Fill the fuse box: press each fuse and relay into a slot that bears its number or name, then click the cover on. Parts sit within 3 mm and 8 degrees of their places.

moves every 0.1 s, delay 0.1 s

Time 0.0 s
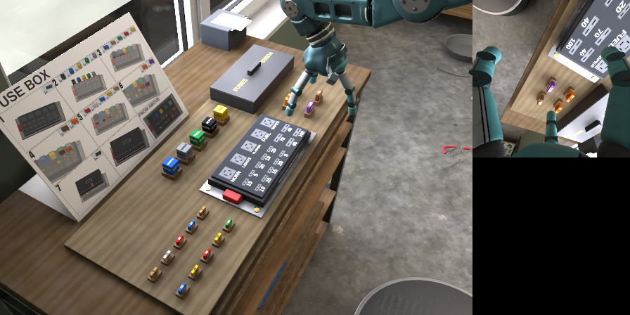C545 R547657456500600500412500548148t500416653i573542653m427542653e577575423

hold
R497501499500496501500t500506500i495497500m505497500
R493504497501490504500t500512500i490494500m510494500
R491505495502486506500i490494500m510494500
R492505493502485506500t500509500i491495500m509495500
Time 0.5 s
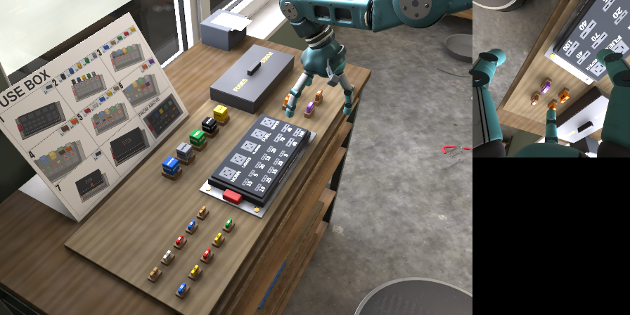C545 R545658455495600501407495537130t500426653i564537653m436537653e578580419

R491504493502484505500t500506500i491495500m509495500
R492504493502483505500t500505500i491495500m509495500
R494503491502483505500t500505500i491495500m509495500
R496502489502482505500t500507500i491495500m509495500
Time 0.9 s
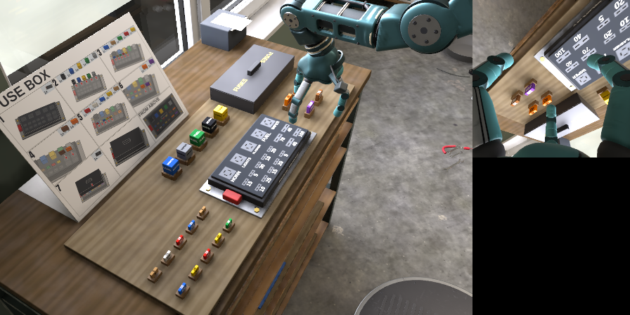C545 R541660452487599502402487514110t500433653i554531653m446531653e582587413

R497500489502482504500t500508500i490495500m510495500
R498499488503482503500t500508500i490494500m510494500
R500498487503482503500t500508500i490494500m510494500
R503497486503481502500t500508500i490494500m510494500
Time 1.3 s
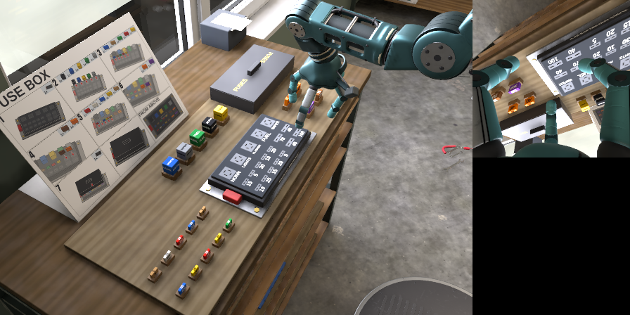C545 R540660447483598501402483490090t500442653i544525653m456525653e585593407

R505495486503481501500t500508500i490494500m510494500
R507494486503482501500t500508500i489494500m511494500
R509493485503482501500t500511500i489494500m511494500
R511492485504482500500t500512500i489493500m511493500
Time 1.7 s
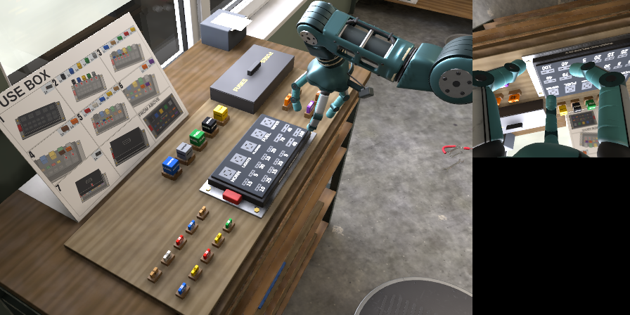C545 R543657441480598500409482463065t500452653i532519653m468519653e592600399

R513491485504483499500t500512500i489493500m511493500
R514490485504484499500t500513499i488493499m512493499
R516490486504484498500t500513499i493496499m507496499
R517489487504484498500t500513500i495497500m505497500
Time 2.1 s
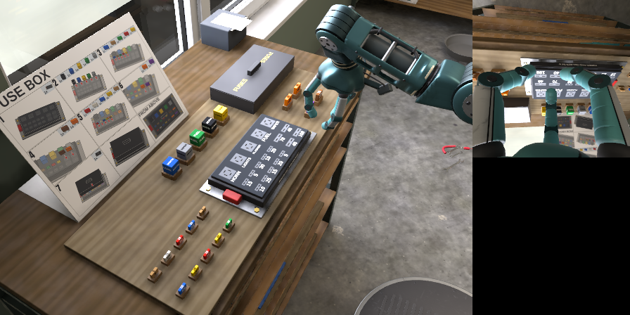C545 R549653434482598501423487438031t500469652i518510652m482510652e602606390

R518488487504485497500t500512500i496498500m504498500
R519487487505485497500t500506500i499499500m501499500
R520486488505486497500t500506497i489494495m511494495
R521486489504487497500t500502500i499499500m501499500
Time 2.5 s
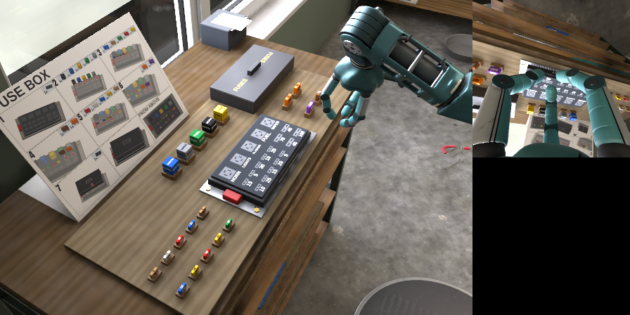C545 R556648430485599504436493423020t500480652i515509652m485509652e609609385

R521486490504488496500t500504499i495497498m505497498
R521486491504489496500t500510496i489494494m511494494
R515490493503492497500t500500501i503502501m497502501
R507496497t500501500i499500500m501500500
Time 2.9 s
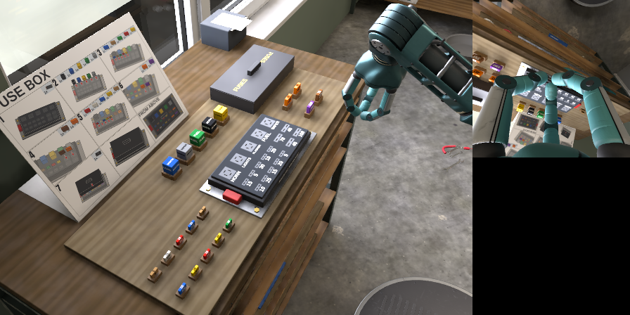C545 R566641425489599508451502413002t500488649i507504649m493504649e618611380

Rt500496504i507504504m493504504
R500500501500500500500t500498501
R499500500
hold
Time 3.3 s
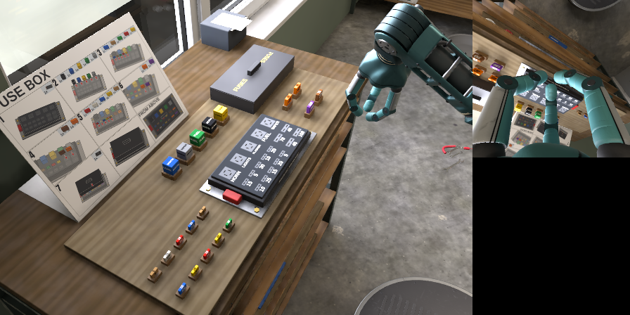C545 R566641425489599508451502413014t500484652i513507652m487507652e619611380

B500500506
B500500521
B500500539
B500500548
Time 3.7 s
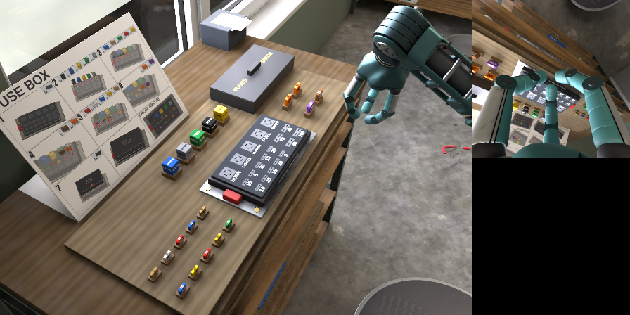C545 R563641421489599508456502410015t500483652i514508653m486508653e618611378

R499500499 B500500545
B500500529
B503500511
R501500501 B512500500
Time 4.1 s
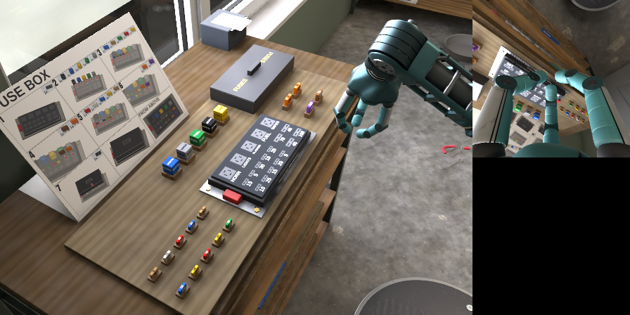C545 R558641412488599507465502406015t500483652i514508653m486508653e617611375

B526500498
B541500499
B552500500
B559500500
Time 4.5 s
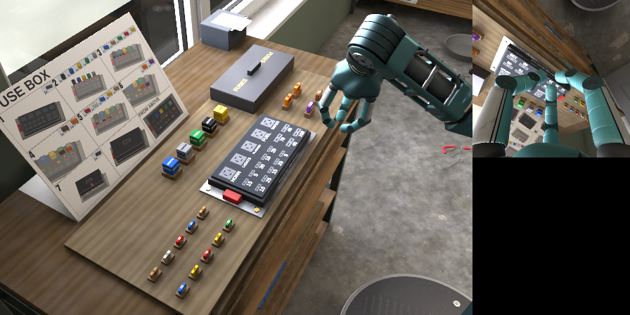C545 R544641418487599507464502407015t500483652i514508653m486508653e602611381

B561500501
B560500501
R503499500 B554500501
B545500500
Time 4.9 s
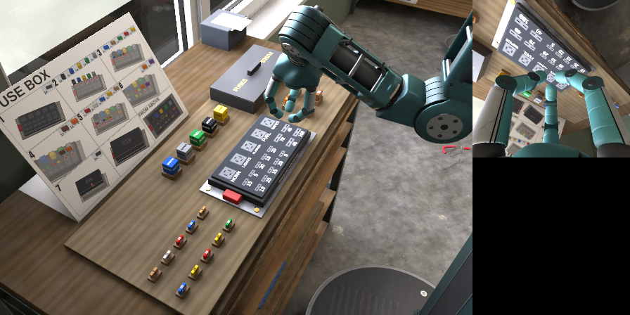C545 R522642426488599507465502407015t500483652i514508653m486508653e584611388

B533500500
B519500500
hold
hold
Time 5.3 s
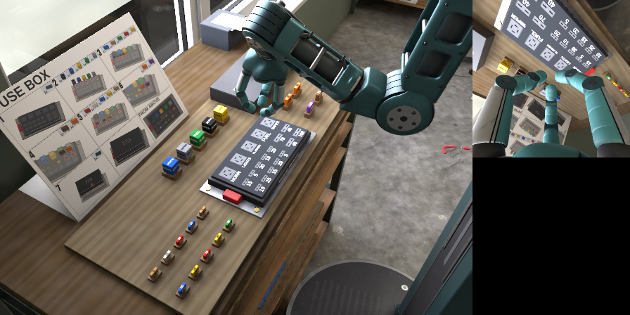C545 R510642431489599506465502406015t500483652i514508653m486508653e570611393

hold
hold
hold
hold
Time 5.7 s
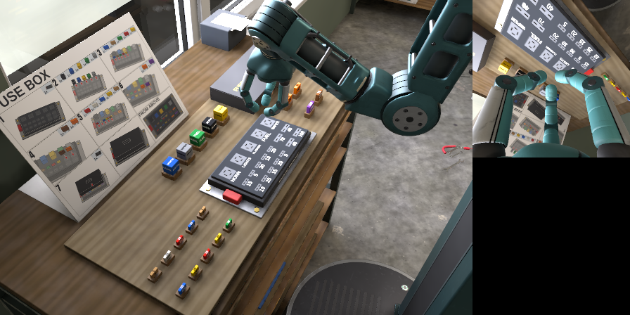C545 R512641430488599507465502406015t500483652i514508653m486508653e570611393

hold
hold
hold
R501502500
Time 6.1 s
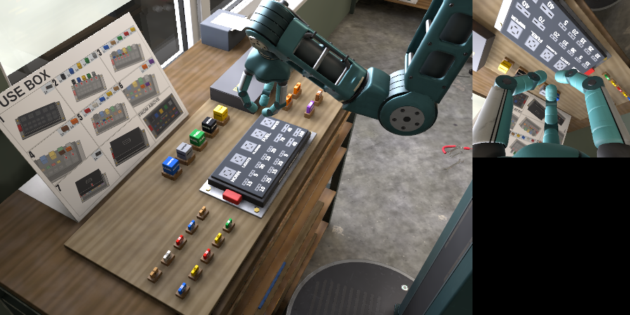C545 R512641430488599507465502406015t500483652i514508653m486508653e570611393

R499509500e500509500
R499518500e500518500
R500523500e500523500
R500525500e501522500
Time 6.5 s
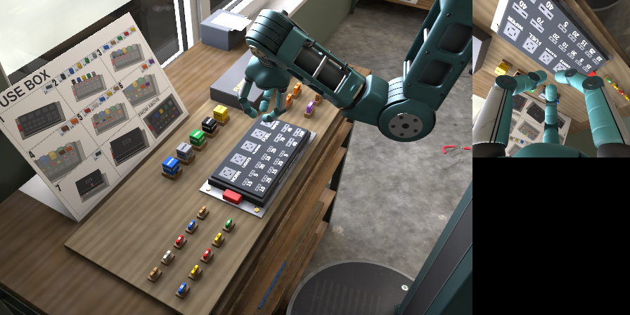C545 R511648430488599507465502406015t500483652i514508653m486508653e571617393

R500525500e501521500
R500521500e500521500
R500513500e498520501
hold
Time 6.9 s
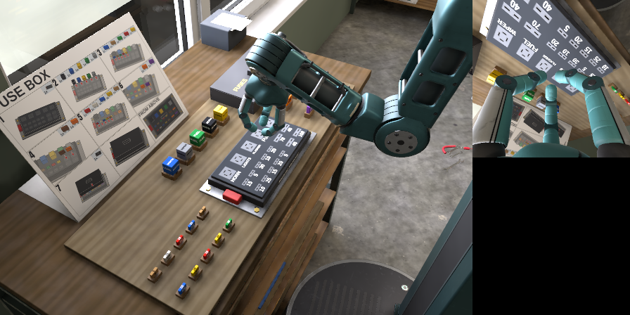C545 R512657430488599507465502406015t500483652i514508653m486508653e571626393

hold
hold
hold
hold
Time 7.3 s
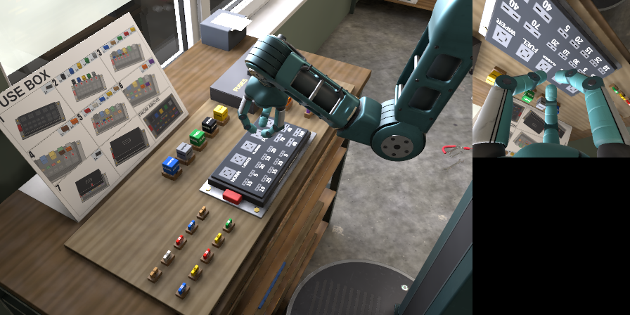C545 R512657430488599507465502406015t500483652i514508653m486508653e570627393

R498498494500495499500
R494496487500490498500
R490497476500486498500
R486501467500485498500
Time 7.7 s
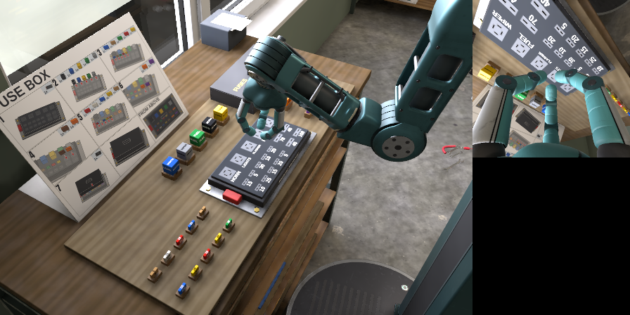C545 R510656427489599506474503404015t500483652i514508653m486508653e570627393

R484505461499484497500
R482507459499483497500
R482509459499482498500
R483510460499482498500
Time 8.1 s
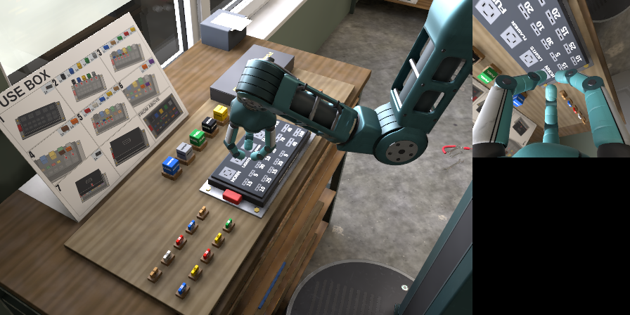C545 R503658410492600503498503400015t500483652i514508653m486508653e568626390

R484511460499483497500
R483512460499483497500
R483514460499483498500
R483515461499483498500
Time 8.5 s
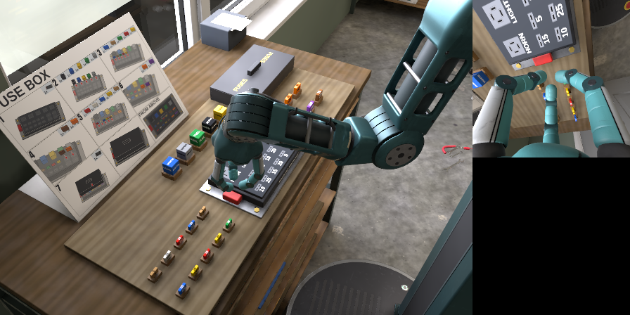C545 R495664391496600501526502404015t500483652i514508653m486508653e564626386

R484518462499484498500
R485519463499486498500
R488521470499489498500
R490521478500491499500
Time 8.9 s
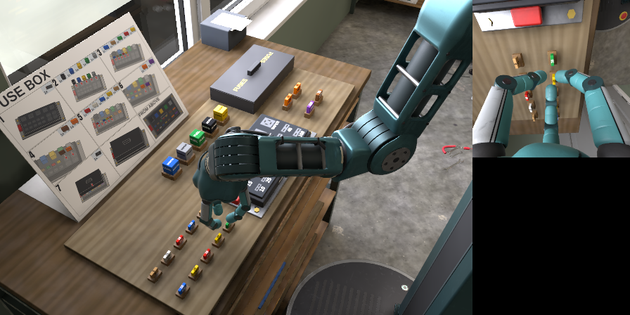C545 R490671377500600500544500410015t500483652i514508653m486508653e560624383

R495518488
R499513496
R501507501
R501503501
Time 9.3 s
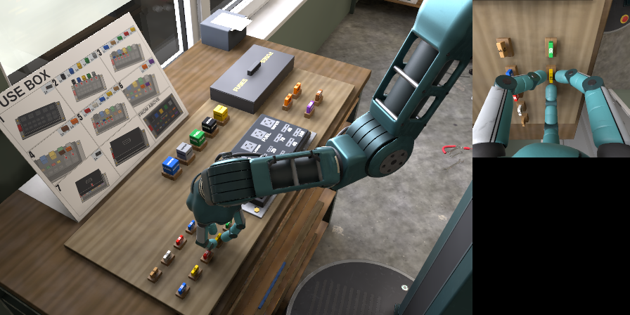C545 R488677372500600501549500413015t500483652i514508653m486508653e558624381

hold
hold
R499501499t500502501i499499500m501499500
R498501498499500500500t500502499i496498498m504498498
Rt500505498i492495496m508495496
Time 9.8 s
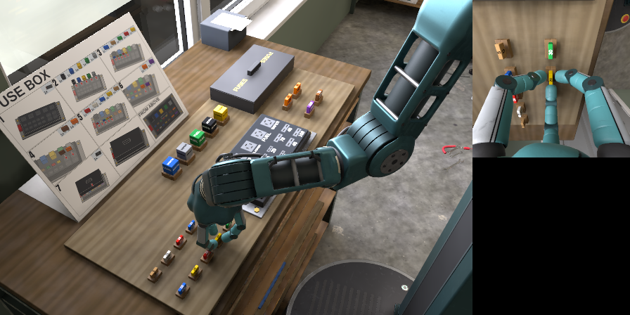C545 R488678372500600500549500413015t500484652i514508653m486508653e558624381

Rt500504500i496498500m504498500
hold
Rt500498501i501501501m498501501
R500501500t500501498i496498497m504498497
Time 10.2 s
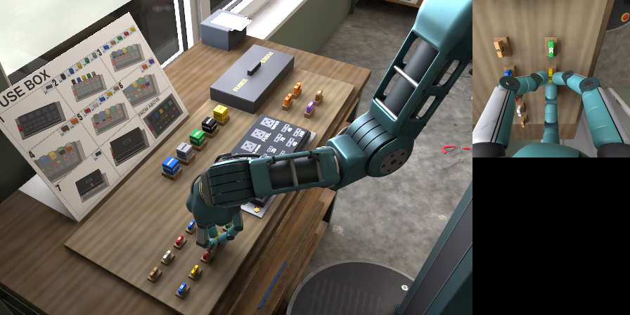C545 R487678372500600499549500413006t500488653i510506652m491505652e558624381

R500500501m503498497
R500492501t500503499i497498499m503498499
R502484504
R508480516t500503499i497498499m503498499
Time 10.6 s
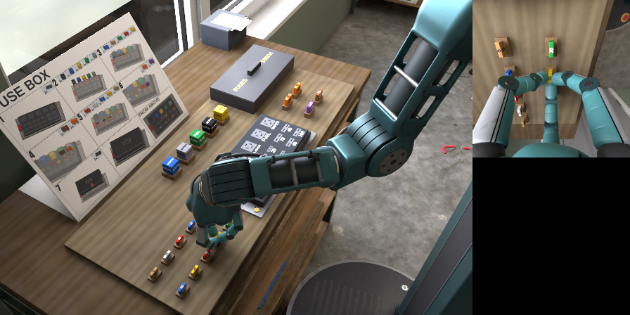C545 R487677372500600499549499413005t500487651i508505651m492505651e558624381

R515481529t500503499i496497498m504498498
R519484539t500504498i495497497
R522488544m505497497
R523492546t500505498i494496496m506497497
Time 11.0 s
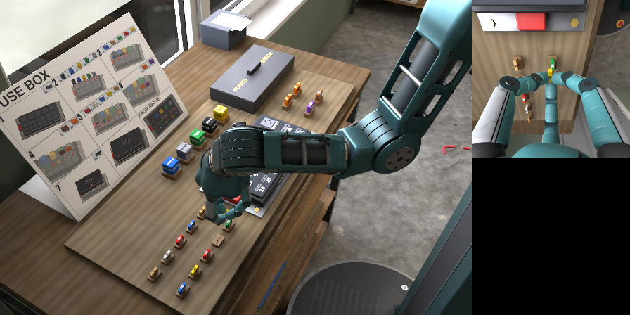C545 R493669383500600499549499413004t500488652i508505652m492505651e564626385

R523495546
R523496546
R523497546
R523499546
